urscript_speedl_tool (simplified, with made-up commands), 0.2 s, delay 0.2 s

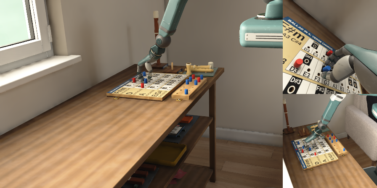R -12 496 1769, 0 100 0, -78 0 63, 24, tips 15 27 124, 24 67 126, 7 66 125. Base. Camera 1318, -2 31 95, 100 7 0

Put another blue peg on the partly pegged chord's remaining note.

speedl(in_tool([0.001, -0.024, -0.063, 0.00, 0.00, 0.00]), a=5)
rq_move(189)
set_thumb([0.000, 0.000, 0.000])
set_index([0.000, 0.000, 0.000])
set_middle([0.000, 0.000, 0.000])
set_base([0.000, 0.000, 0.00])
